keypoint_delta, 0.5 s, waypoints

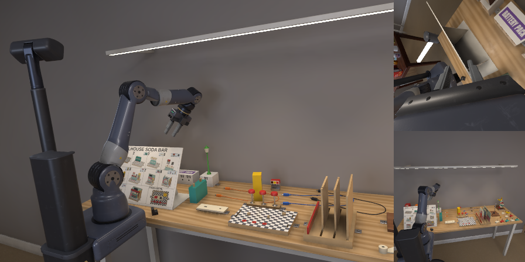R -165 283 1587, -61 79 7, 65 45 61, 41. Base. Camera 618, -2 18 98, 100 10 0

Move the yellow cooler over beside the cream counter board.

R630500414526527546571517522 B500500500
